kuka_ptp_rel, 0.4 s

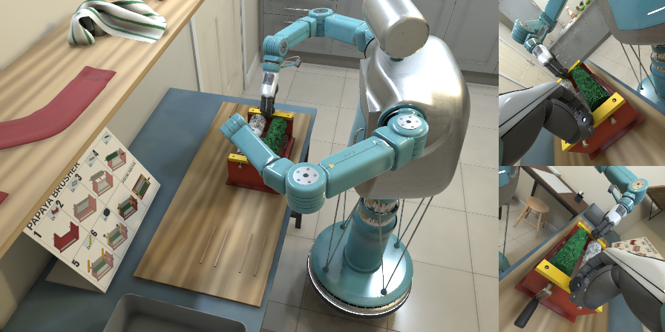R joints 80 55 -75 117 92 -60 -17, 430 -139 155, -1 0 -100, 26 97 0, 22, tips 14 26 124, 22 64 125, 4 62 125. L joints 93 40 -89 94 115 -64 -53, 469 106 156, 0 0 -100, 17 99 0, 23, tips 14 -26 124, 21 -64 125, 4 -63 125. Torso joints 301. Base. Camera 366 1063 1086, 8 -70 -71, -100 -10 -2

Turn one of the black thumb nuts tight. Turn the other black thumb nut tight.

R: PTP_REL {A1 1.66, A2 2.01, A3 -2.99, A4 6.86, A5 -14.14, A6 2.23, A7 24.52}
R: GRIP(7.6)
R: SET_thumb({thumb_x 2.1, thumb_y 9.8, thumb_z -5.6})
R: SET_index({index_x 0.3, index_y -5.8, index_z -2.6})
R: SET_middle({middle_x 0.2, middle_y -2.8, middle_z -0.8})
L: PTP_REL {A1 -0.26, A2 -5.12, A3 0.74, A4 -8.07, A5 5.18, A6 -10.18, A7 -16.74}
L: GRIP(7.2)
L: SET_thumb({thumb_x 0.2, thumb_y -3.7, thumb_z -2.4})
L: SET_index({index_x 0.0, index_y 1.7, index_z -1.0})
L: SET_middle({middle_x -0.5, middle_y 1.5, middle_z -0.6})
